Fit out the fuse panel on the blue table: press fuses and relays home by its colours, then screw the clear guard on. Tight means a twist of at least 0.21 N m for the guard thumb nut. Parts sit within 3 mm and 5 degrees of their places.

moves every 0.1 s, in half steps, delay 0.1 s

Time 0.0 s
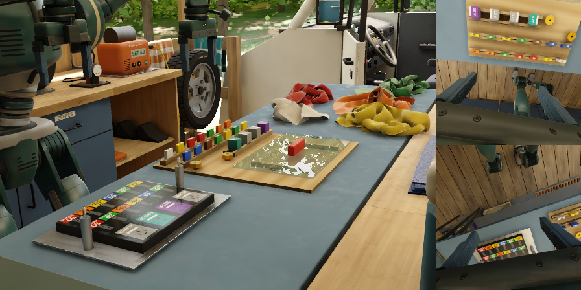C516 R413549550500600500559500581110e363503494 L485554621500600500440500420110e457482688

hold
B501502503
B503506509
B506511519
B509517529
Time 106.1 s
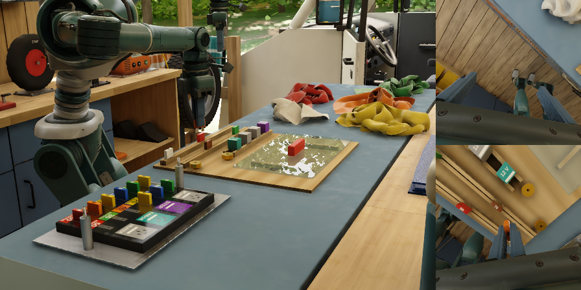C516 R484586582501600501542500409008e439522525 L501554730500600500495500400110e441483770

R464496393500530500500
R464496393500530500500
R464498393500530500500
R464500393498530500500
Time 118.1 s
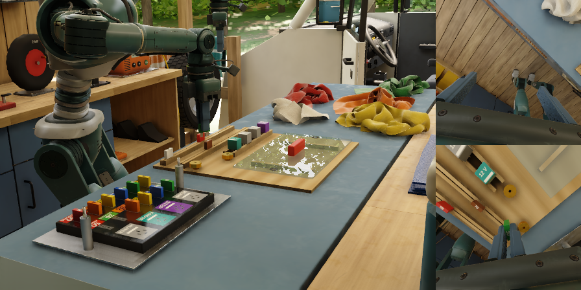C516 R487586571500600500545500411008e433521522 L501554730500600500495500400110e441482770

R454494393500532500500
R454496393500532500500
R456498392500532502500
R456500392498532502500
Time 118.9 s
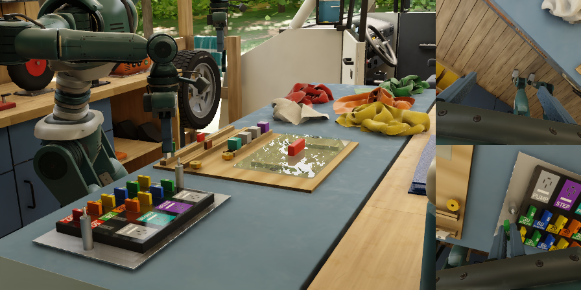C516 R469585526500600500500500400008e395523518 L501554730500600500495500400110e440483770

R456508392500532500500e463502509
R456510394500532500500e473504507
R456514394498532500500e483502505
R457518396498530500500e492500501
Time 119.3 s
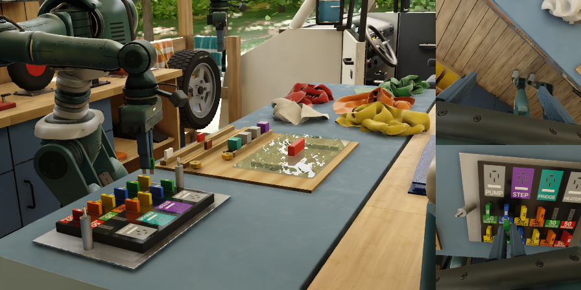C516 R460587503500600501477501403008e387523520 L501554730500600500495500400110e440483770

R457526400498530500500
R461534410498530500500
R474538434498524500500
R487538460498516500500
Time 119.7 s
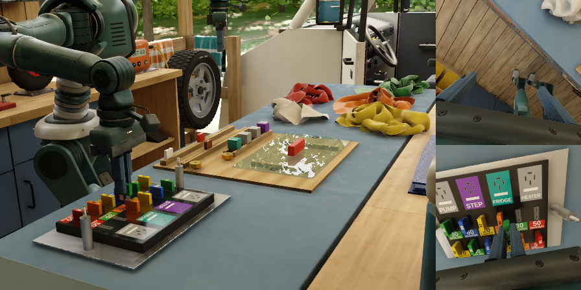C516 R451593483500600500456500410008e387523520 L501554730500600500495500400110e440483770

R495524483500508500500
hold
hold
hold
hold
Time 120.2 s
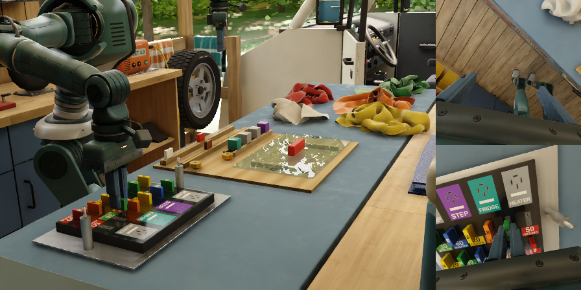C516 R450597480500600500452500412008e389523519 L502554730500600500495500400110e440483770

hold
R500500502
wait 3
R498504500
R496510499
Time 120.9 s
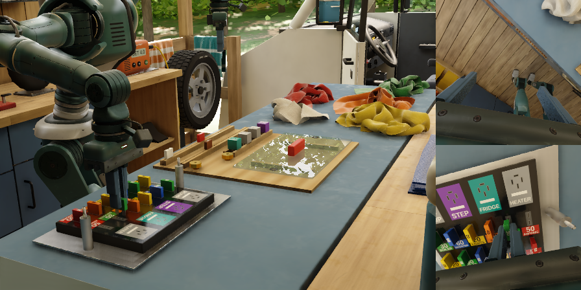C516 R450597480500600500452500412008e389523519 L501554730500600500495500400110e440483770

R498514498498502500500
R500518498
R500522500500500500500
R500528500
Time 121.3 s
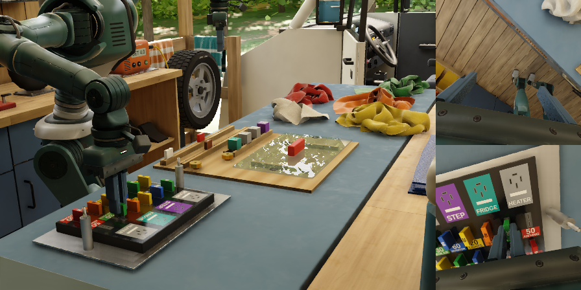C516 R450600480500600499451499413008e389523519 L501554730500600500495500400110e440483770

R500534500
R500538500
R500532500
hold
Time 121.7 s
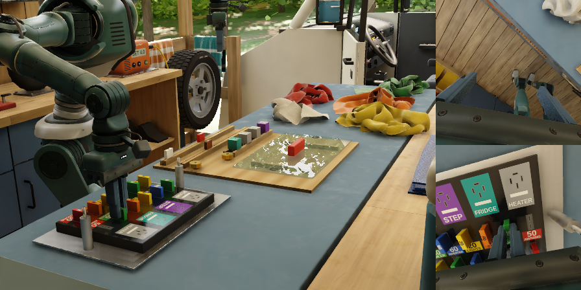C516 R450602480500600499451499413008e391523519 L501555731500600500495500400110e441483770

hold
R500516500
R500500500e492506503
R500498500e492508503
hold
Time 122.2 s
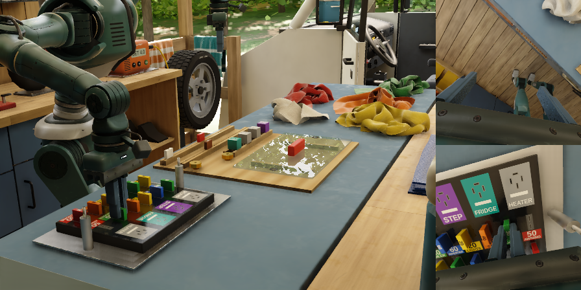C516 R450602480500600499452499413008e390523519 L501555730500600500495500400110e440483770

hold
hold
R500498500500500500517
hold
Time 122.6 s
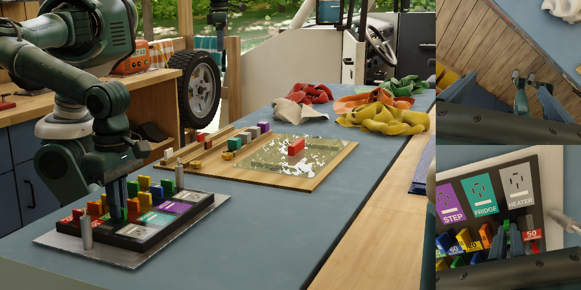C516 R450602479500600499452499413008e390524519 L502554730500600500495500400110e440483770

hold
hold
R500496500
R500480500
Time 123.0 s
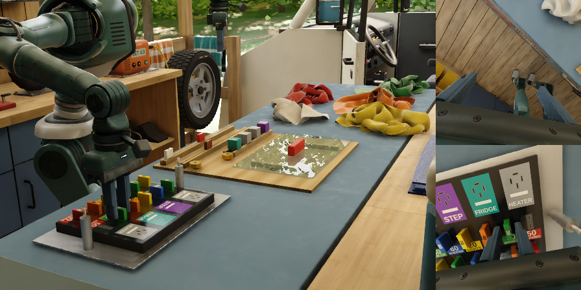C516 R450601479500600499452499413025e390524519 L501554730500600500495500400110e441483770

R501462506500498500500
R507452529500488500500
R516452556500476500500
R523462581500468500500
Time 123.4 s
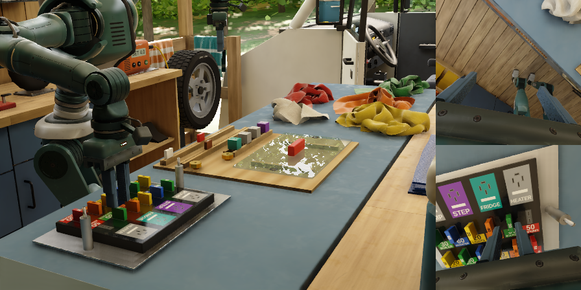C516 R450595482500600499454499411025e387523520 L501554730500600500495500400110e441483770

R526472597500466500500
R527482605500464502500e491504504
R529486604500464502500e500506500
R531488604502464500500e508500497
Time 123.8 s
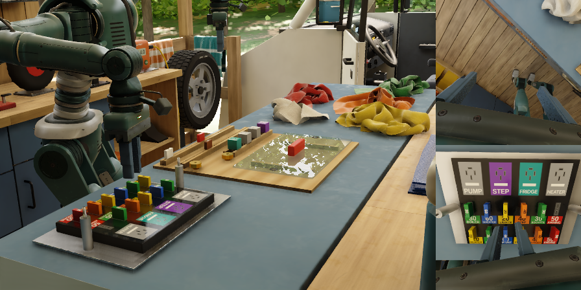C516 R455588501500600499477499403025e383523521 L501554730500600500495500400110e441483770

R529492604502464500500e513496496
R530494606502466500500e525498493
R532496606500466500500e537500491
R530498606500464500500e545500490
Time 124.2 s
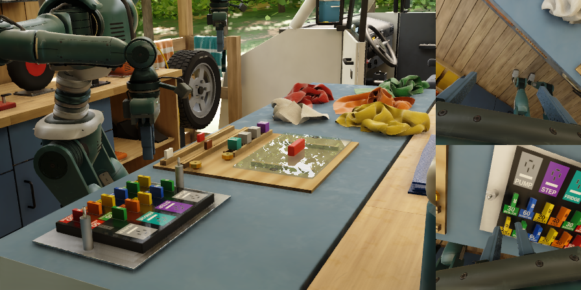C516 R461586523500600499503499400025e386523520 L501554730500600500495500400110e440483770

R530498606502464500500
R530500606502466500500
R532502606502466500500
R532502606500464500500
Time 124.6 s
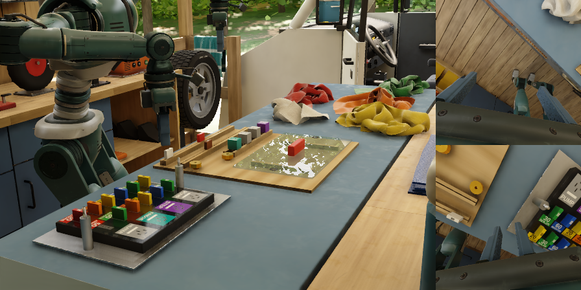C516 R467586546501600500528500404025e397522518 L501554730500600500495500400110e441483770

R532502606500464500500
R530506606500464500500
R530508606502464500500e608498513
R531508604502466500500e612496524
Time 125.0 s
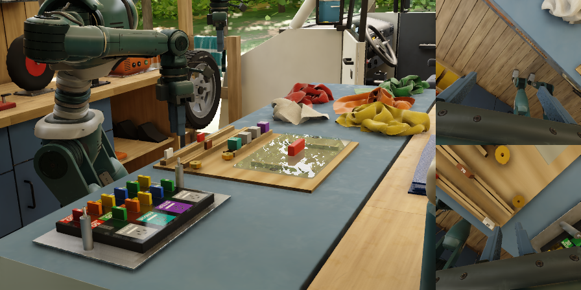C516 R473586568500600500552499415025e417522518 L501554730500600500495500400110e441483770

R531510604502466500500e614498536
R530514606500464500500e616502546
R529518604500464500500
R529524600502466500500
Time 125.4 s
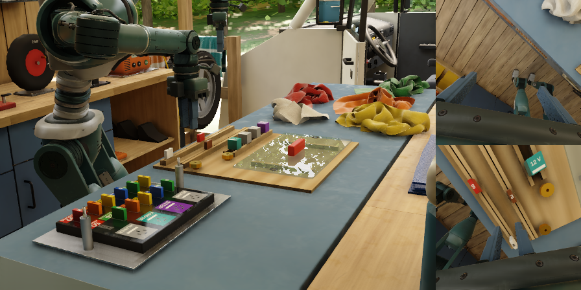C516 R479589590500600500572500431025e441522526 L501554730500600500495500400110e441483770

R527530591502470500500
R519532568502476498500
R512532541500482498500
R505520517500490500500
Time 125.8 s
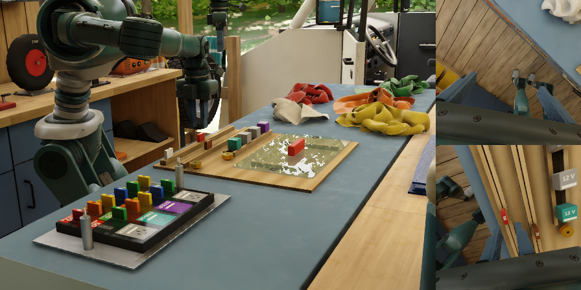C516 R483595609500600500585500448025e459525538 L502554730500600500495500400110e440483770

R501508504
hold
hold
hold
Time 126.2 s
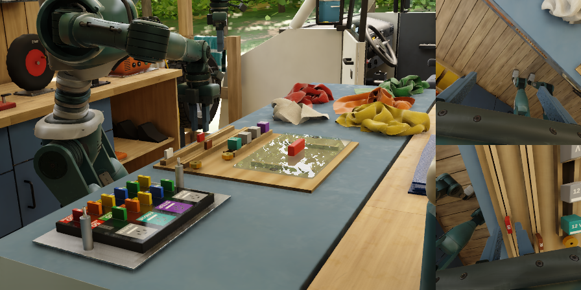C516 R484597611500600500588500452025e461527540 L502554730500600500495500400110e440483770

hold
hold
R500500498
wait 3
R500510500
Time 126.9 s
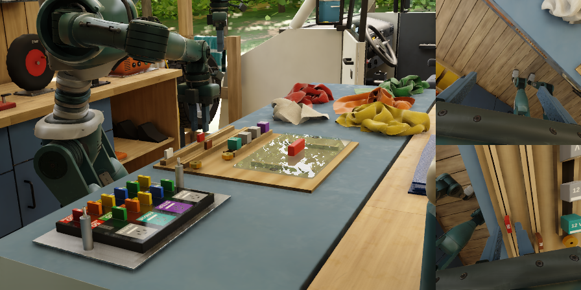C516 R484597611500600501588500452025e461527540 L501554730500600500495500400110e440483770

R500520500
R500528500
R500528500
R500520500
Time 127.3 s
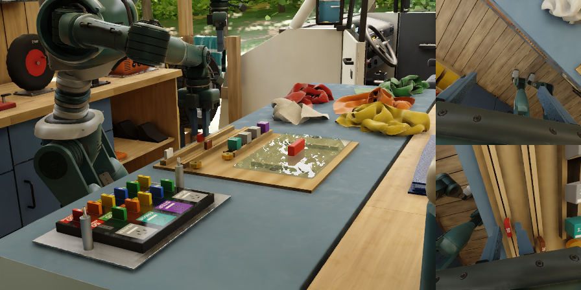C516 R484601611500600501588500452025e461528540 L501554730500600500495500400110e440483770

hold
hold
R500500500500500500475
hold
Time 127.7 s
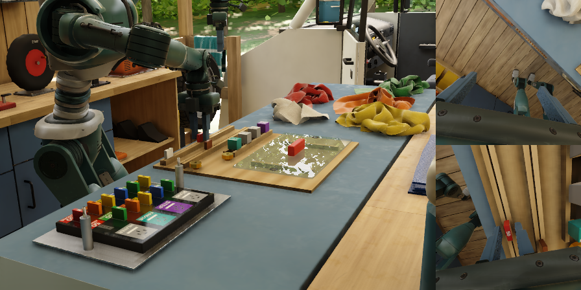C516 R484603611500600501588500452024e461530541 L501554730500600500495500400110e440483770

hold
hold
hold
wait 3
R500496498
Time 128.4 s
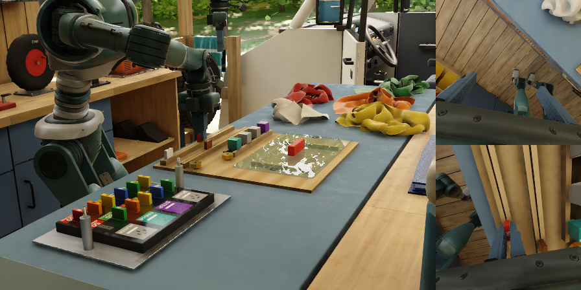C516 R484603611500600501588500452008e461530541 L501554730500600500495500400110e440483770

R499478494500502500500
R495458485500508500500e487474486
R486450456500518500500e458470459
R476454423500528500500e426472438
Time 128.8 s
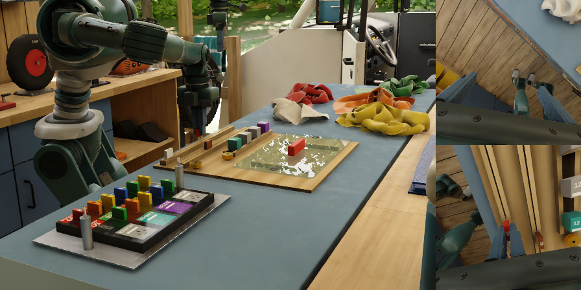C516 R483597608500600501586500448008e460527539 L502554730500600500495500400110e440483770

R469464400500532500500
R470472394500534500500
R468480392500534502500
R468482390500534502500
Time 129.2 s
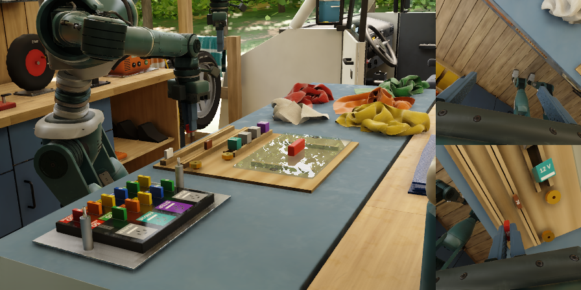C516 R478590588501600501571500430008e441523526 L501554730500600500495500400110e441482770

R468484390498534500500
R466486390498534500500
R465488388498534500500
R467490388500534502500
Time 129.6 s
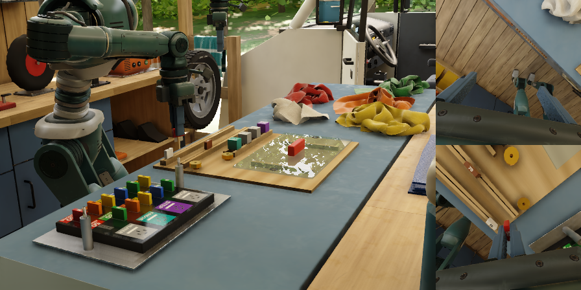C516 R471587565501600501552500414008e415522518 L501554730500600500495500400110e441482770

R468492390500534502500e408504507
R468494390500534500500e417506511
R466496390498536500500e427506513
R466498390498536500500e439504513
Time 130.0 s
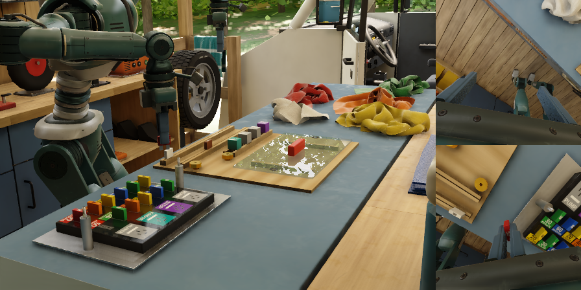C516 R465585541500600501529501404008e395523518 L501554730500600500495500400110e440483770

R468500390498534500500e452506513
R468500390500534500500
R468500390500534500500
R468504390498534500500
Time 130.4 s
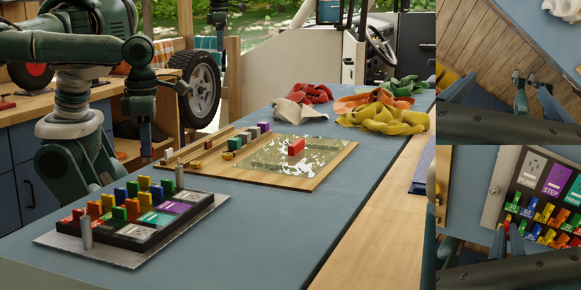C516 R458585518500600501504501400008e384523521 L502554730500600500495500400110e440483770

R468506390498534500500e492502503
R468510392498534500500e500506500
R470514392500534500500e511502496
R470518394500534500500e519500494
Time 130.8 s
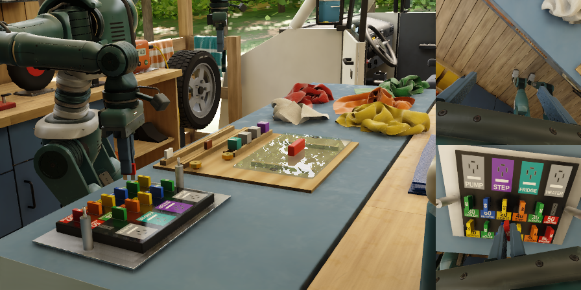C516 R452587495500600500479500402008e382524522 L501555730500600500495500400110e441483770

R471526398498534500500e529502491
R473534407498532500500
R481540432498524500500
R491538461498516500500
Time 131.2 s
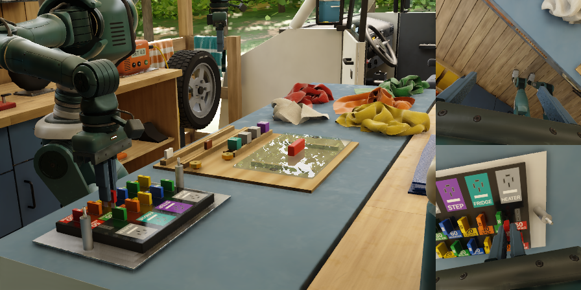C516 R446593474500600500456500410008e387524520 L501554730500600500495500400110e441483770

R497524484498510500500
R499510496
hold
R502500500
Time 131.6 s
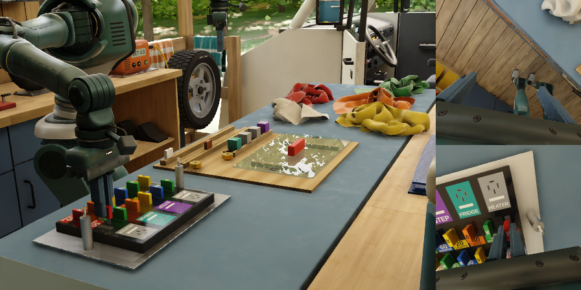C516 R445597471500600499451499413008e390524519 L501554730500600500495500400110e441483770

hold
hold
R500504500500498500500
R500508500
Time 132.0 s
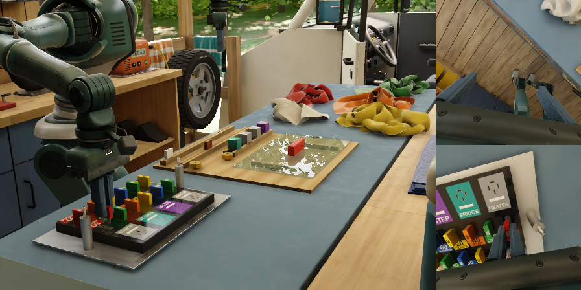C516 R445597471500600499451499413008e391524519 L502554730500600500495500400110e441483770

R500514500
R500516500
R500522500
R502530500
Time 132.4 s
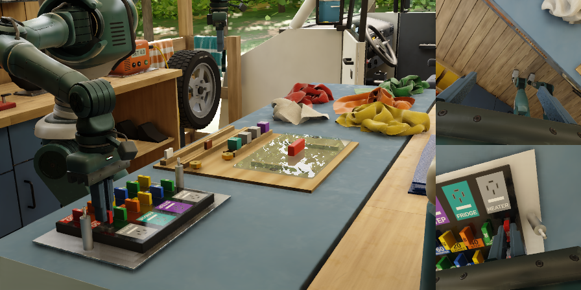C516 R445599471499600499452499412008e391524519 L501554730500600500495500400110e441483770

R502534500
R502536500
R502532500
hold
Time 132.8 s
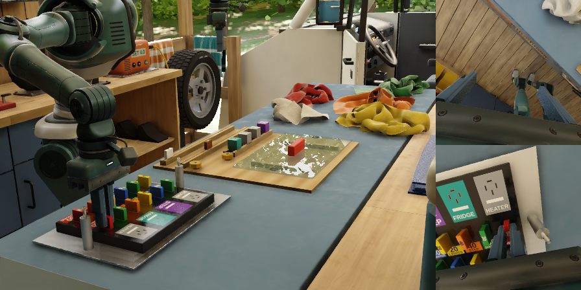C516 R445602471500600499452499412008e393523519 L501555731500600500495500400110e441482770

hold
hold
R502514500
R502500500
R502496500
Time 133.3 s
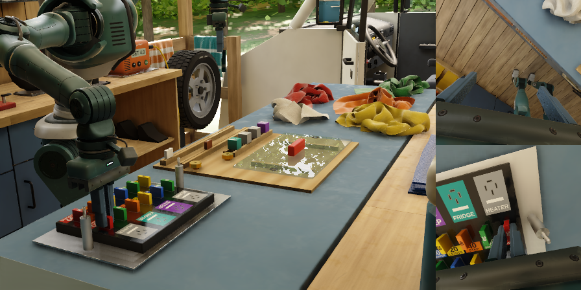C516 R445602471500600499452499412008e393524519 L501555730500600500495500400110e441483770

hold
hold
hold
R502496500500500500517
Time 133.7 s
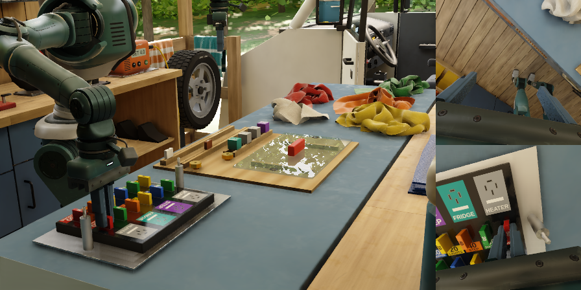C516 R445602471499600500452499412008e392523519 L501554730500600500495500400110e440483770

hold
hold
hold
R500498500
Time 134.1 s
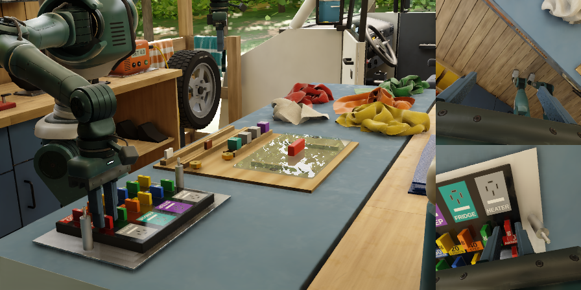C516 R445601471499600499452499412025e392523519 L502554730500600500495500400110e440483770

R500480500
R501462506500496500500
R513452528500488500500
R530452555500478500500e479508506
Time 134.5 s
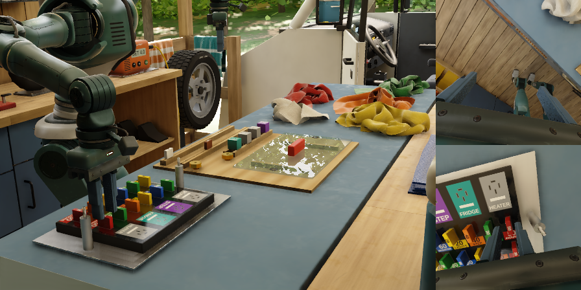C516 R446596471500600499454499411025e391523519 L501554730500600500495500400110e441483770

R543462578500470500500
R549472591500468500504
R550482597500468500500
R554484596500468500505
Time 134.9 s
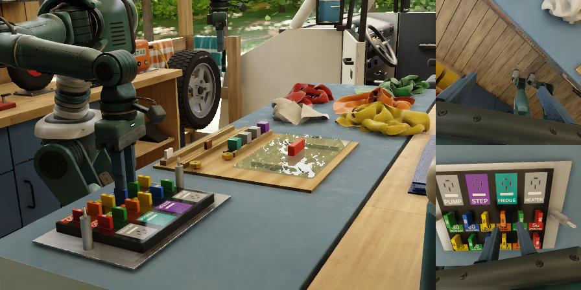C516 R455588488500600499473499404029e387524520 L501554730500600500495500400110e441483770

R555488598502468502500
R555490598502468502504
R555494598502468500500
R553494598502468500504
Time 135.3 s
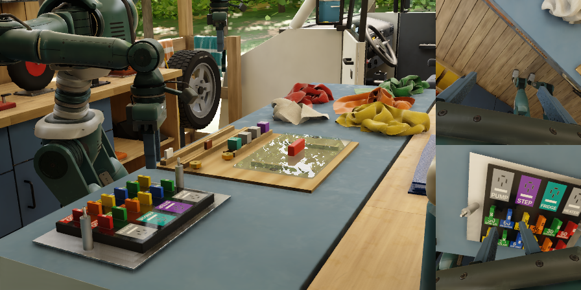C516 R466586509500600499496499400038e390523519 L502554730500600500495500400110e441483770

R553496598502466500500
R555496598500466500500
R555498600500468500500
R555498600500468500500
